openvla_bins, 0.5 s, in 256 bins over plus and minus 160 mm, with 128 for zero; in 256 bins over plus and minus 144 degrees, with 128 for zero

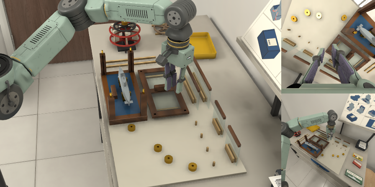R 107 -26 1185, 0 78 62, -72 -43 54, 22. Base. Camera 891, 0 -78 -62

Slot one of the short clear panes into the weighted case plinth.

206 149 125 128 103 107 47 128 128 128
